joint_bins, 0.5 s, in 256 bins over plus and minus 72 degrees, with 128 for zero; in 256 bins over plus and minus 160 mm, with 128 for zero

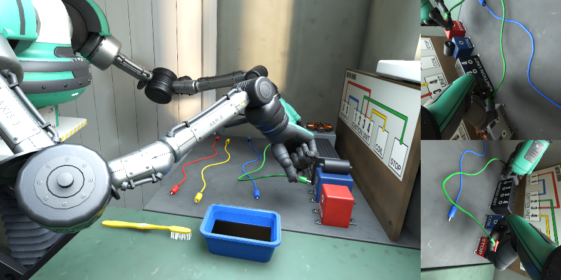R joints 41 25 -38 97 24 -73 -26, 589 -130 67, 35 -41 -84, 60 79 -14, 2, tips 18 34 106, 19 57 108, 6 45 63, -10 43 56, -22 42 51. L joints 55 22 -44 75 35 -69 -64, 659 148 67, 54 46 -70, -20 88 43, 2, tips 18 -34 106, 19 -57 108, 7 -45 63, -10 -43 56, -22 -41 51. Torso joints 274. Base. Camera 362 -631 329, 7 95 -32, 100 -7 1

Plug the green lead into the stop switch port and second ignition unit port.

125 139 133 124 164 146 90 0 128 132 126 129 125 126 128 128 128 128 128 128 128 128 128 132 122 124 120 149 127 92 0 128 126 126 129 130 126 128 128 128 128 128 128 128 128 128 128 128 128 128
